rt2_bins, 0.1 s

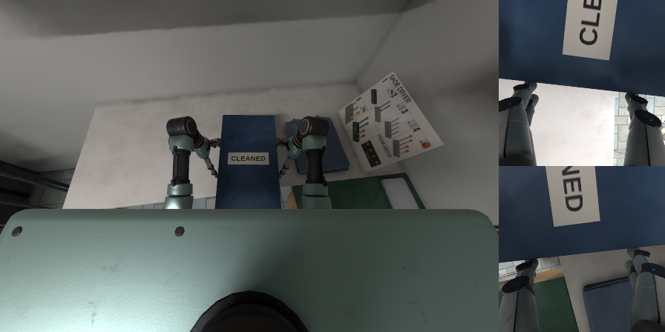R 443 -139 156, 0 28 -96, 100 -7 -2, 126, tips 0 -75 145, 12 74 146, -12 74 147. L 442 149 154, -1 -29 -96, -100 -7 3, 126, tips 0 75 146, 12 -74 146, -12 -74 146. Base. Head 0 66. Camera 114 1 819, 41 0 -91, 0 -100 0

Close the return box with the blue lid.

0 128 128 128 128 128 128 0 128 129 128 128 128 128 128 128 128 128 128 128 128 128 128 0 128 128 128 128 128 128 128 128 128 126 127 126 128 128
